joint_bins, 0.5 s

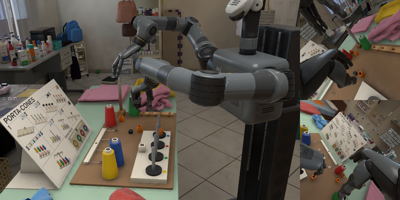R joints 66 120 -48 121 -76 63 -152, 460 -297 271, 0 0 -100, 100 0 0, 96, tips 17 -13 122, 29 106 123, 6 107 125, -18 107 121. L joints 94 33 -76 98 -102 55 -145, 433 -184 143, 0 -2 -100, -57 82 -2, 35, tips 17 -21 124, 26 -72 124, 6 -73 125, -13 -40 66. Torso joints 559. Camera 749 888 623, -29 -88 -37, -95 32 -3

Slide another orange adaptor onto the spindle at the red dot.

128 129 128 128 128 127 127 255 128 128 128 128 128 128 128 128 128 128 128 128 115 103 108 107 100 111 141 91 128 128 128 128 128 128 128 128 128 128 128 128 128
